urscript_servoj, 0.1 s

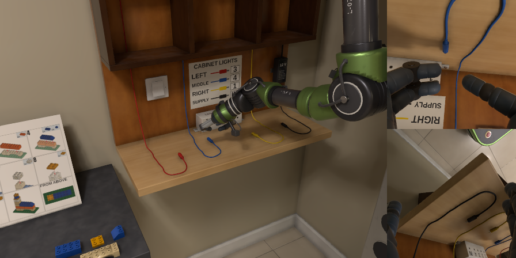R joints 2 -15 106 -4 -56 -140, 430 -187 81, 5 35 -94, -83 53 16, 126, tips 0 -75 146, 12 74 147, -12 74 147. L joints 7 -22 102 -53 -52 -53, 443 330 80, 65 5 -76, -8 100 0, 23, tips 0 21 129, 12 -20 130, -12 -20 130. Torso joints 845. Base. Camera -464 768 590, 83 -33 -45, -39 -92 -4
servoj([0.0263, -0.2664, 1.8463, -0.0674, -0.9694, -2.4412]) # right
rq_move(0) # right
set_thumb([0.000, -0.075, 0.146]) # right
set_index([0.012, 0.074, 0.147]) # right
set_middle([-0.012, 0.074, 0.147]) # right
servoj([0.1179, -0.3865, 1.7812, -0.9217, -0.9012, -0.9273]) # left
rq_move(208) # left
set_thumb([0.000, 0.021, 0.129]) # left
set_index([0.012, -0.020, 0.130]) # left
set_middle([-0.012, -0.020, 0.130]) # left
set_torso([0.845])
set_base([0.000, 0.000, 0.0000])

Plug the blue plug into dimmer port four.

servoj([0.1005, -0.3124, 1.7837, -0.7975, -1.0837, -1.1757]) # left
rq_move(207) # left
set_thumb([0.000, 0.021, 0.130]) # left
set_base([0.000, 0.000, -0.0002])
